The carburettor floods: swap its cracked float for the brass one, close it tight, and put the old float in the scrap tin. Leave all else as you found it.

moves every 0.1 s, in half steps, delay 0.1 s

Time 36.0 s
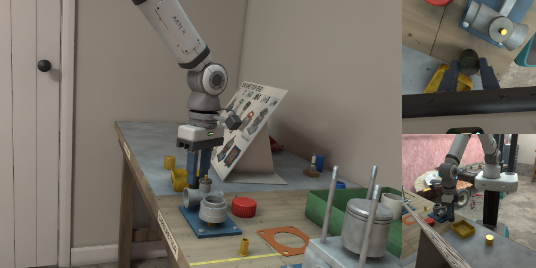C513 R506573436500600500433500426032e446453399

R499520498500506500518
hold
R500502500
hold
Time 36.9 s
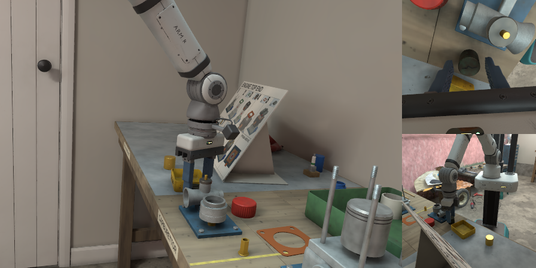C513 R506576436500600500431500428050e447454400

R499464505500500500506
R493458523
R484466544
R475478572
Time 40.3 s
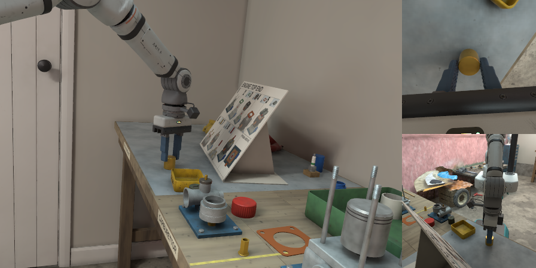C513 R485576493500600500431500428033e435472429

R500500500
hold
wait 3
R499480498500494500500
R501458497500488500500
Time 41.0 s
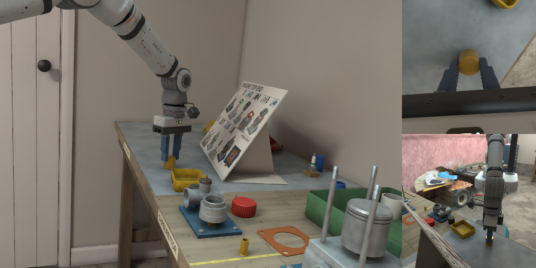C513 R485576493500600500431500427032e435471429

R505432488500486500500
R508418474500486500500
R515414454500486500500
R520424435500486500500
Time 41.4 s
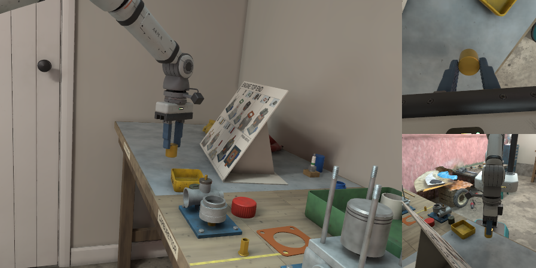C513 R487561489500600500439500421032e433460423

R526442418500486500500
R530456408498486501500
R531468403498486501500
R534480399500486500500
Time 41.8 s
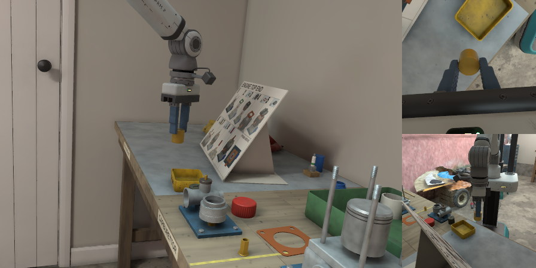C513 R492550472500600500448500415032e433449411

R534488399500486500500
R533494397500486500500
R534498399498486501500
R534498396498488501500
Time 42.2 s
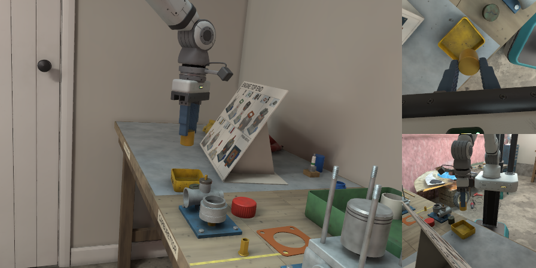C513 R499548450500600501457500410032e435442399

R535498398499488498500
R533500397499486498500
R531500398500486500500
R533502397500486500500
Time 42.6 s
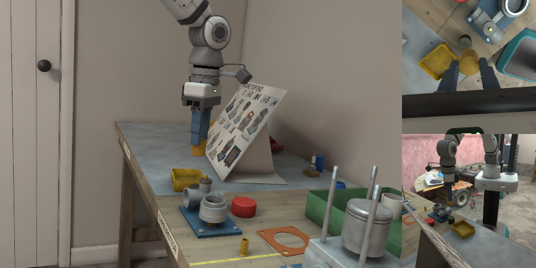C513 R506547429500600500466500406032e437439389

R532508400500486500500
R530516408498486501500
R524528430497486499500
R516538451499486498500
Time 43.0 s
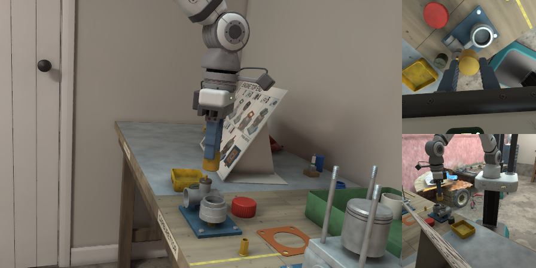C513 R512550409499600500475500403032e441439381

R506536475500486500500
R504528491500488500500
R503514501
hold
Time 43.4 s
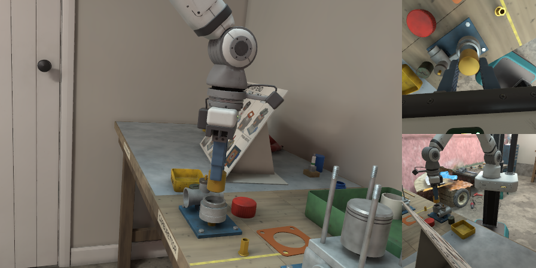C513 R514557404500600500485500401032e444442380

R498500501500498500500
hold
R500500500500500500500
R500500500
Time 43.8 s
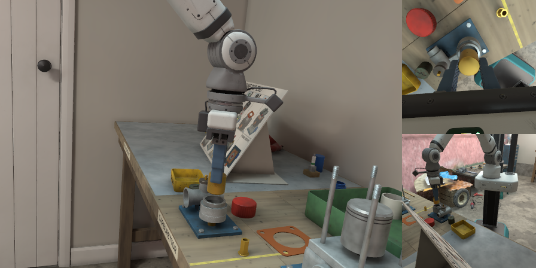C513 R514557404500600500485500401032e444442380

R499510498
R499522498
R500526500
R500524500
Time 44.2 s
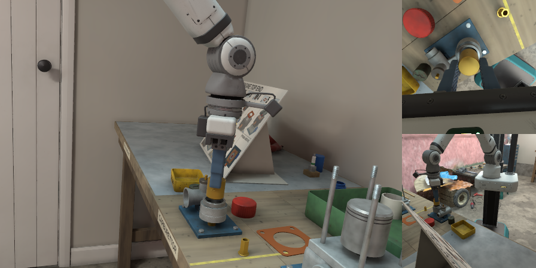C513 R514561404500600500485500401032e446443381

R498522501
R500522500
R500522500
R500518500
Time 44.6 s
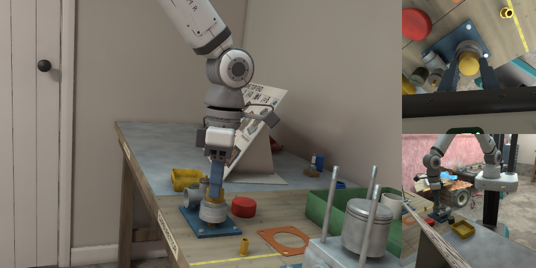C513 R514566404500600500485500401032e448445381

R499510498
R500504500
hold
hold
R500500500500500500518
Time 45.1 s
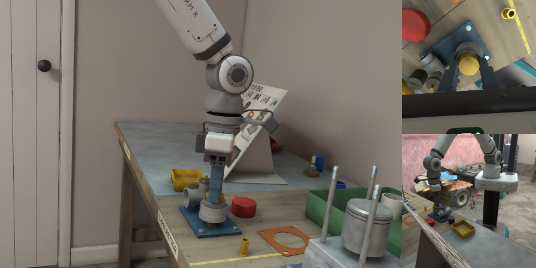C513 R514567404500600500485500401032e448446381

hold
hold
hold
hold
hold
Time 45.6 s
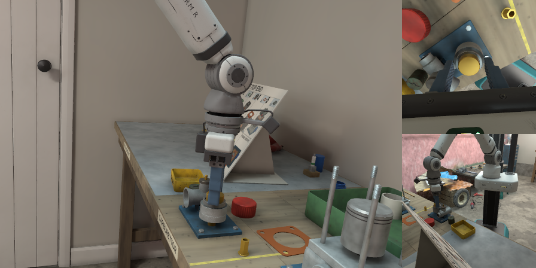C513 R514567404500600500485500401050e448446381

R500490500500500500522
R500472500
R508456509
R522450526
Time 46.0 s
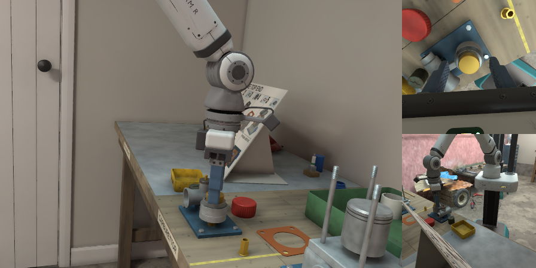C513 R514563404500600500485500401072e447444381

R542462547
R557480566
R563504572
R559526570
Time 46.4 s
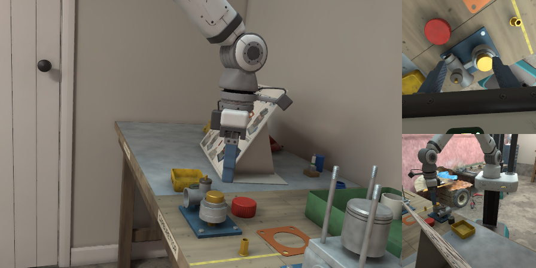C513 R524557415500600500485500401072e451451387

R545546553
R528556532
R514552515
R506538506
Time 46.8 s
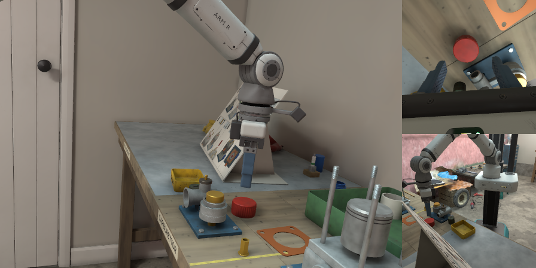C513 R532566425499600499485499401072e458463392

R501522502
hold
hold
hold
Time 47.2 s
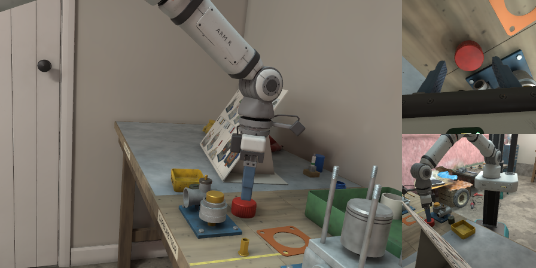C513 R532570425500600500485500401072e459465393

hold
R500516500
R500532500
R498542501
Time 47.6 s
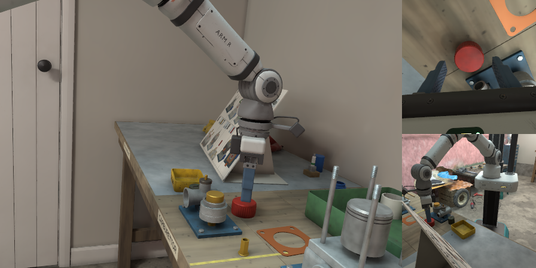C513 R532574425500600500485500401072e460467393

R499538498
R499528498
R500518500
hold
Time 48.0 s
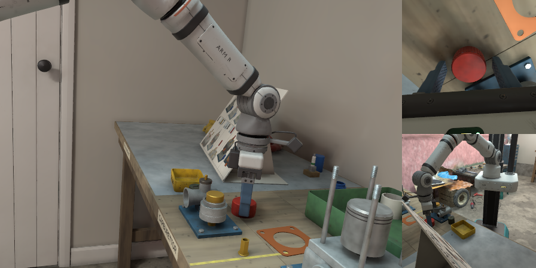C513 R532580425500600500485500401072e461470394

R500502500
hold
R499500498500500500460
R500500500500500500460
R500500500500500500460
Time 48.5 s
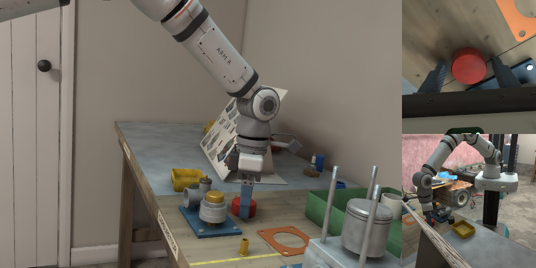C513 R532580425500600500485500401066e461470394

R500498500500500500460
R500498500500500500460
R500500500500500500490
R500500500500500500490
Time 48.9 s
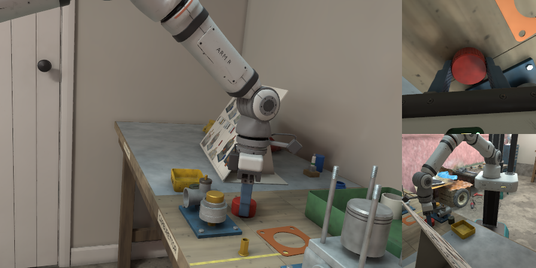C513 R532580425500600500485500401051e461470394

R500500500500500500490
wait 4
R500480500
R497460499
R495436496
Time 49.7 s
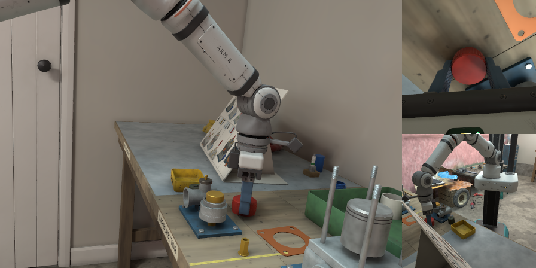C513 R532577425500600500485500401051e460468393

R493422492
R488412484
R477414472
R460434456
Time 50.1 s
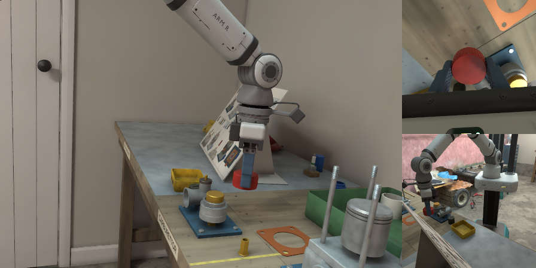C513 R529560422500600500485500401051e454456390

R450460441
R444484436
R444498436
R454512446
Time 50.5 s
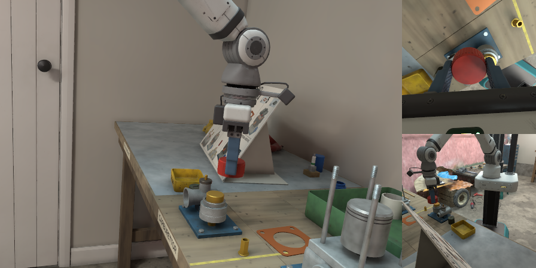C513 R518555409500600500485500401051e446444382

R468522461
R484526481
R494522494
R500512500
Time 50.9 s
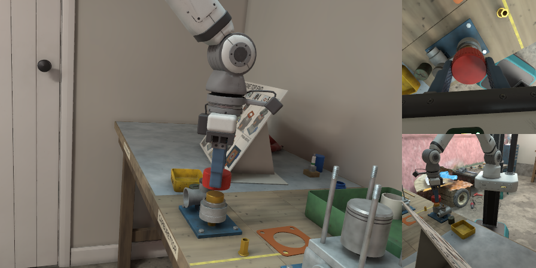C513 R514559404500600500485500401051e445443380

hold
hold
hold
R500512500
R500524500
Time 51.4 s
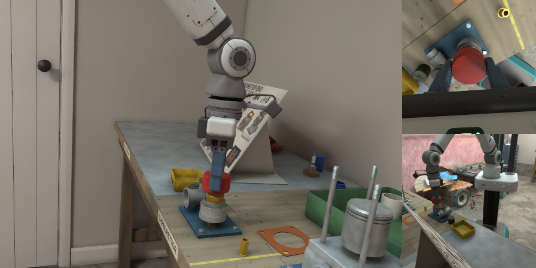C513 R514560404500600500485500401051e446443381

R500526500
R499520498
R499516498
R500512500
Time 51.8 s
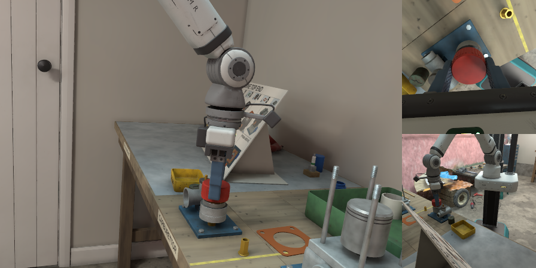C513 R514565404500600500485500401051e448445381

R500508500
R500508500500500500500
hold
hold
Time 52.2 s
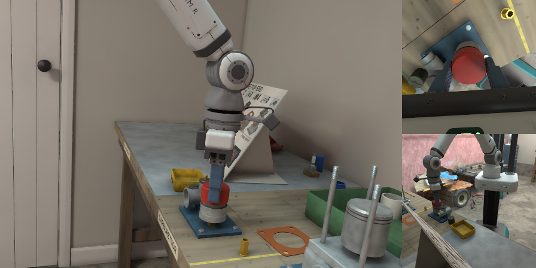C513 R514565404500600501485501401051e448445381

R500508500498544501500
R500508500498590501500
R500504500498610501500
R500500500499610498500
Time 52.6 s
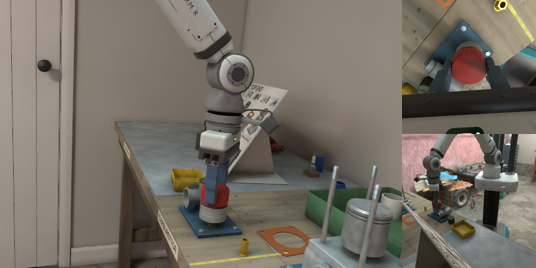C513 R514566404500600500447500415051e448446381

R500500500499610498500
R500502500500610500500
R500502500500612500500
R500502500498612501500
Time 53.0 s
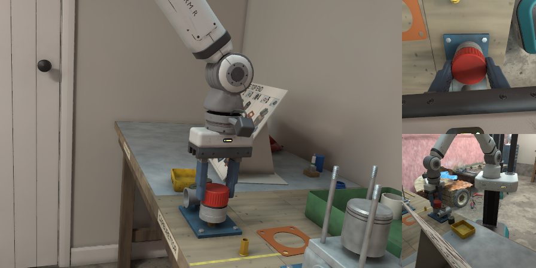C513 R514566404500600500402500479051e448446381

R501502502498610501500
R501502502500610500500
R501502502500610500500
R501502502500612500500
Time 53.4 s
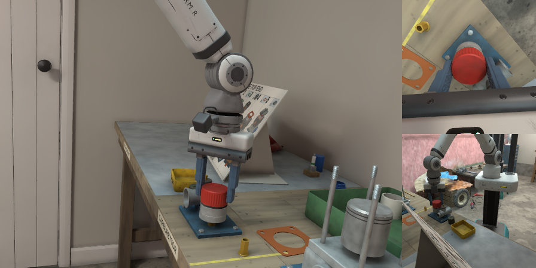C513 R514566404500600500417500556051e448446381

R501502502500612500500
R501502502500610500500
R503502501500610500500
R503502501500610500500
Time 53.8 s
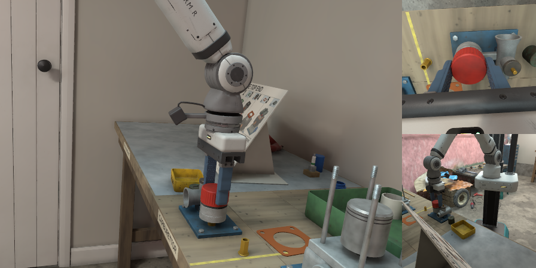C513 R514566404500600500482500598051e448446381

R503502501500612500500
R503502501500612500500
R503502501500610500500
R503502501500610500500
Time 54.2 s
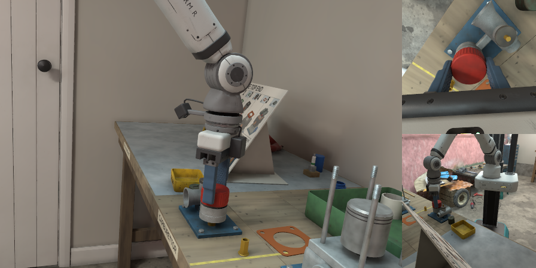C513 R514566404500600500559500581051e448446381

R502502499500610500500
R502502499500612500500
R502502499500612500500
R502502499500604500500
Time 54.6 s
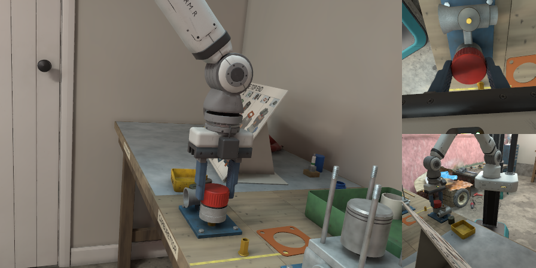C513 R514567404500600500599500514051e448446381

R502500499500566500500
hold
R502500499500504500500
hold
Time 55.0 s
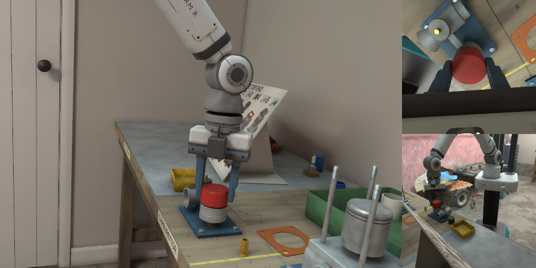C513 R514567404500600500597500475051e448446381

hold
R502502499500500500511
hold
hold
hold
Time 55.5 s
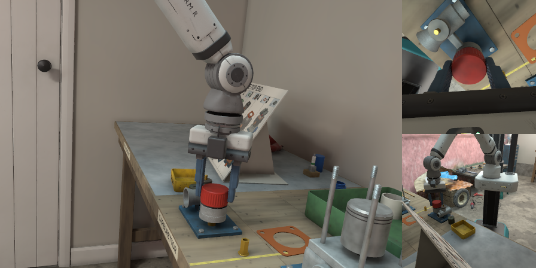C513 R514567404500600500597500474060e448446381

hold
hold
R500498500500492500500
R500498500500452500500
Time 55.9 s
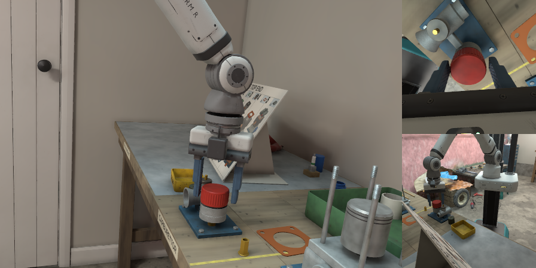C513 R514567404500600500597500476062e448446381

R500498500500410500500
R500500500500390500500
R500500500500386500500
R499500498500384500500
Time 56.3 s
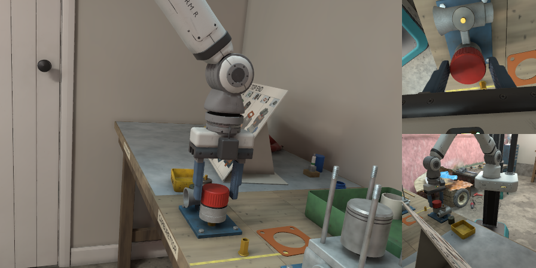C513 R514567404500600500589500546062e448446381

R499500498500384500500
R500498500500384500500
R500498500500384500500
R500500500500384500500
